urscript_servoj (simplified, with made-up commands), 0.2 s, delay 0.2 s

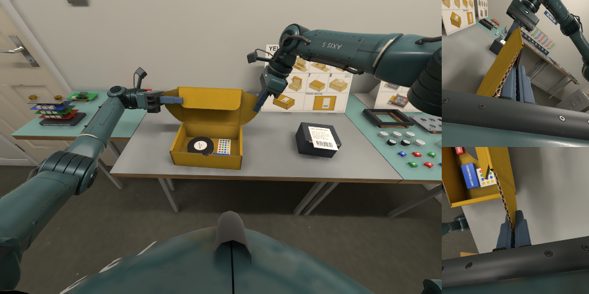R joints 104 19 -108 56 -56 76 -58, 602 -96 962, 0 32 -95, 100 -2 0, 2. L joints 57 24 -23 44 122 -95 -60, 593 166 985, -3 -100 0, -92 2 39, 2. Torso joints 333. Base. Head 3 46. Camera 110 4 1262, 70 3 -72, 5 -100 0
right: servoj([1.8106, 0.3363, -1.8930, 0.9743, -0.9720, 1.3236, -1.0042])
right: rq_move(250)
left: servoj([0.9936, 0.4205, -0.3933, 0.7681, 2.1353, -1.6495, -1.0512])
left: rq_move(250)
set_torso([0.333])
set_base([0.000, 0.000, 0.0000])
set_head([0.0500, 0.7979])

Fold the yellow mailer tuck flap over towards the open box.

right: servoj([1.8075, 0.3327, -1.8914, 0.9631, -0.9659, 1.3361, -1.0090])
right: rq_move(255)
left: servoj([0.9454, 0.4698, -0.4030, 0.9093, 2.1869, -1.6023, -0.5524])
left: rq_move(255)
set_head([0.0487, 0.7976])
